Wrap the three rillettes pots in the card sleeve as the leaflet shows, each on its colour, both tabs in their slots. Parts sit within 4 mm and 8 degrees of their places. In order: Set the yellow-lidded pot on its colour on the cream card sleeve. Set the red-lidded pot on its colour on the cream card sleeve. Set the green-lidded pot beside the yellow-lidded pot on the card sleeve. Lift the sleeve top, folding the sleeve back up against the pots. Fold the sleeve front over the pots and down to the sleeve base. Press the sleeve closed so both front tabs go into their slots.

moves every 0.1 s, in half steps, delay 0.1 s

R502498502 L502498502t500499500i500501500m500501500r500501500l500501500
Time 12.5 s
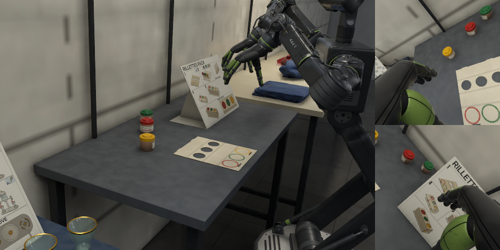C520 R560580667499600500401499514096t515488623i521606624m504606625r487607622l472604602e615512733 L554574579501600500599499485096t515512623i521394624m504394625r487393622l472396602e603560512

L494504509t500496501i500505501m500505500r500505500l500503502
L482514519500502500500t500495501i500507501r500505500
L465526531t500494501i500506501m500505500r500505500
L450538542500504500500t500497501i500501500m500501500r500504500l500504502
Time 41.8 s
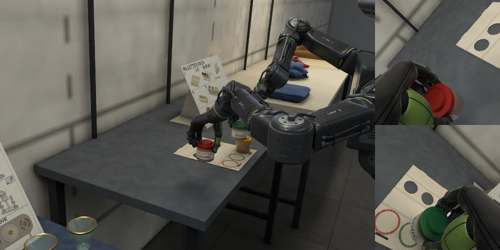C520 R555615584500600500411500546051t515514625i521581626m504578625r488573622l473575609e608535637 L523617535500600501571501430051t515487624i521421626m503421625r488428621l472425609e559571443

hold
L508494494500500500500
hold
hold
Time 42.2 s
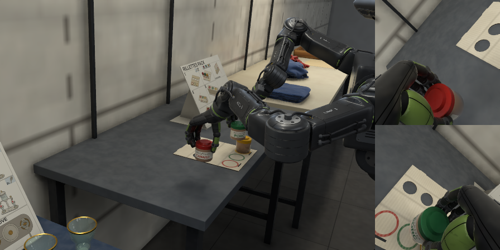C520 R555615585500600500411500546051t515514625i521581626m504578625r488573622l473575609e608535637 L522617535500600501571500429051t515487624i521421626m503421625r488428621l472425609e559571443

hold
hold
R504500502
R506516506
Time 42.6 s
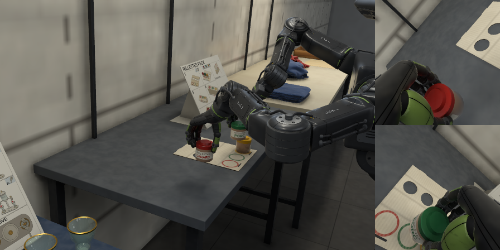C520 R554615585500600500411500546051t515514625i521581626m504578626r488573622l473575609e608535637 L522617535500600501571500429051t515487624i521421626m503421625r488428621l472425609e559571443

R508534510
R506552508
R504558504
R504554502e484534494
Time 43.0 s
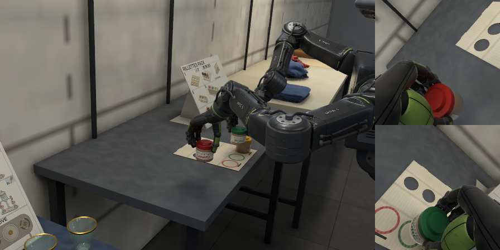C520 R555622586500600500411500546051t515514625i521581626m504578626r488573622l473575609e606539638 L522617535500600501571500429051t515487624i521421626m503421625r488428621l472425609e559571443

R502538500e486522490
R504520500
hold
hold
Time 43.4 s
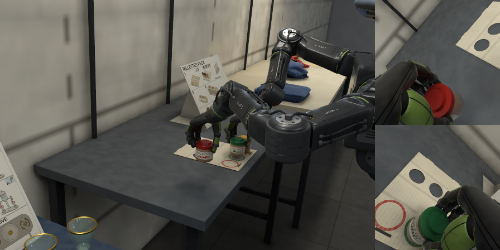C520 R555632586500600500411500546051t515514625i521581626m504578625r488573622l473575609e604545636 L522617535500600501571500429051t515487624i521421626m503421625r488428621l472425609e559571443

R502496502
hold
hold
R502506500
R502516500
